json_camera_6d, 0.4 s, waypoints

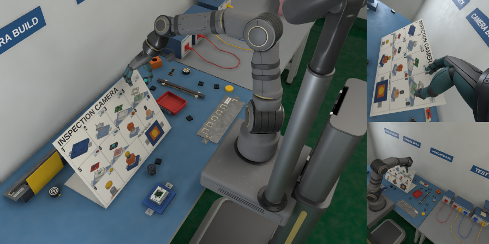R -149 -142 1214, 0 67 74, -96 22 -20, 54, tips 12 6 105, 18 72 105, 3 73 105. Base. Camera 1092, 0 -67 -75
{"arm": {"position": [-0.149, -0.142, 1.214], "rotation": [0.292, 0.711, -0.640, -0.957, 0.216, -0.196], "gripper": 0.054, "thumb": [0.012, 0.006, 0.105], "index": [0.018, 0.072, 0.105], "middle": [0.003, 0.073, 0.105]}, "base": [0.000, 0.000, 0.000]}

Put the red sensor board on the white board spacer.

{"arm": {"position": [-0.171, -0.243, 1.290], "rotation": [0.024, 0.747, -0.665, -1.000, 0.017, -0.016], "gripper": 0.054, "thumb": [0.012, 0.006, 0.105], "index": [0.018, 0.073, 0.105], "middle": [0.003, 0.073, 0.105]}, "base": [0.000, 0.000, 0.000]}
